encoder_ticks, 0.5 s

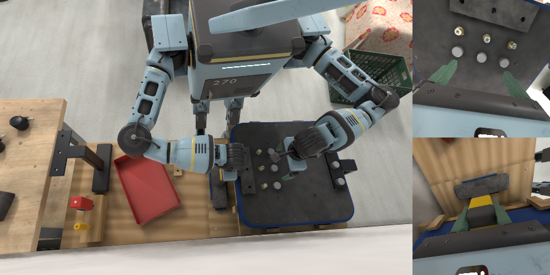R joints 97 29 -94 109 82 -85 -4, 411 -93 950, -1 0 -100, -99 11 1, 50. L joints 106 32 -87 107 92 -93 -21, 434 112 1051, 0 0 -100, -99 11 0, 104. Torso joints 488. Base. Camera 617 -271 1836, -38 14 -91, 17 98 7
3155,2381,980,3288,2980,1078,2008,50,3253,2411,1064,3267,3098,985,1813,104,488,0,0,2048

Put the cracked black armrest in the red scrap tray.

3211,2470,1034,3335,3052,1021,1839,40,3252,2410,1063,3267,3098,985,1813,104,489,0,0,2048
